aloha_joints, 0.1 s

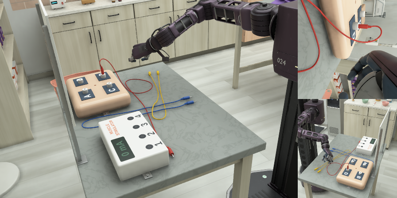R joints 78 94 -93 109 25 -68 33, 394 -573 95, -16 -71 -68, 97 -23 1, 13, tips 14 21 90, 14 57 91, 5 37 62, -8 34 55, -18 33 50. Torso joints 585. Base. Camera 879 560 582, -36 -79 -49, -89 46 -9
[1.358, 1.645, -1.622, 1.910, 0.439, -1.187, 0.583, 0.16, 0.014, 0.021, 0.090, 0.014, 0.057, 0.091, 0.005, 0.037, 0.062, -0.008, 0.034, 0.055, -0.018, 0.033, 0.050, 0.585, 0.000, 0.000, 0.000]

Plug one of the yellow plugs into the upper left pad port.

[1.307, 1.703, -1.675, 1.916, 0.421, -1.153, 0.739, 0.16, 0.014, 0.021, 0.090, 0.014, 0.058, 0.091, 0.005, 0.037, 0.062, -0.009, 0.034, 0.055, -0.018, 0.032, 0.050, 0.585, 0.000, 0.000, 0.000]
